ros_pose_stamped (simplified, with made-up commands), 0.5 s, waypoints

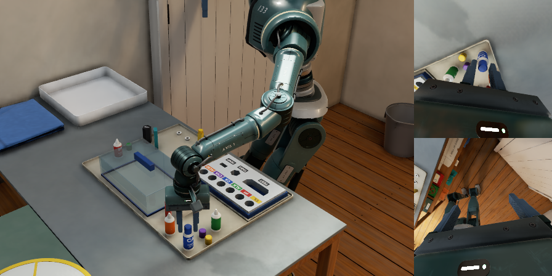R 306 -294 350, 0 0 -100, 0 -100 0, 110. L 372 694 81, 0 0 -100, 100 5 0, 28. Base. Camera 353 1710 985, -2 -85 -53, -100 3 0
right_pose: {position: {x: 0.3061, y: -0.2944, z: 0.3497}, orientation: {x: -1.000, y: 0.000, z: 0.000, w: 0.000}}
right_gripper: {position: 0.1100}
left_pose: {position: {x: 0.3724, y: 0.6944, z: 0.0815}, orientation: {x: 0.689, y: 0.725, z: 0.001, w: 0.000}}
left_gripper: {position: 0.0284}
base: {forward: 0.0000, left: 0.0000, turn_left: 0.000}

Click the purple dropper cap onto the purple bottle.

left_pose: {position: {x: 0.3640, y: 0.6838, z: 0.1085}, orientation: {x: 0.698, y: 0.716, z: 0.001, w: 0.000}}
left_gripper: {position: 0.0317}
